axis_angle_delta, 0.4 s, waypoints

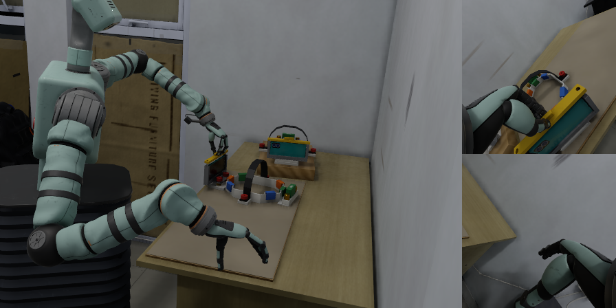R 388 -530 157, 30 -9 -95, 91 -27 31, 81, tips 12 -8 103, 17 87 105, 4 88 106. L 526 283 139, 1 -4 -100, -78 63 -4, 4, tips 12 -29 104, 18 -44 106, 3 -47 106. Base. Camera 103 -1387 685, 26 92 -30, 97 -25 6

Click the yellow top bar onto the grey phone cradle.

right position: 0.0 0.0 0.0; thumb: 0.0 0.0 0.0; index: 0.0 0.0 0.0; middle: 0.0 0.1 0.0
left position: 0.0 0.0 -0.9; rotation: -0.85 -0.52 -0.05 0.1; gripper: 0.0; thumb: 0.1 -1.3 -0.4; index: -0.1 1.0 -0.4; middle: 0.0 0.4 -0.2
